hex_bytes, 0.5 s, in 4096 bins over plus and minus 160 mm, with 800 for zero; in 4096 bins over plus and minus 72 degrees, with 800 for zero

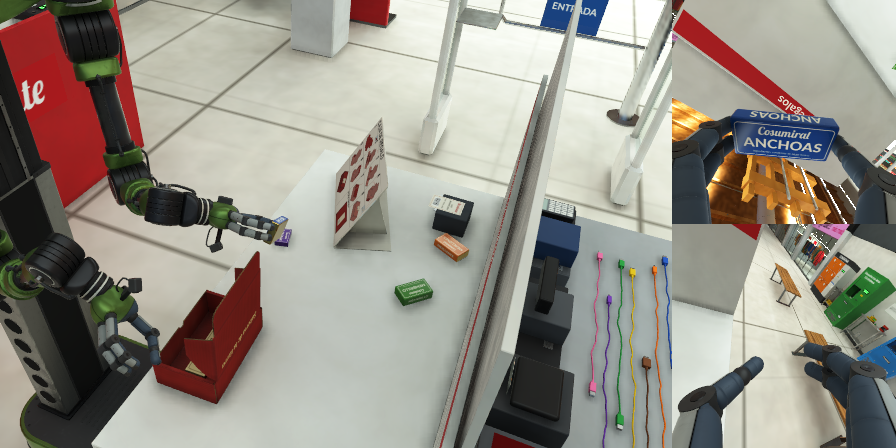R -299 850 603, 57 39 -72, -45 -59 -67, 43, tips 0 -31 145, 12 30 147, -12 29 147. L -96 819 940, 97 8 -22, 14 55 82, 99, tips 0 58 146, 12 -58 147, -12 -59 147. Base. Camera 1261, 4 65 76, 100 -6 0

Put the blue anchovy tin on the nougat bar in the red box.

800800800800800800A78800800800800800800800800800BE187B2C18319EDB38559800800800800800800800800800800800800
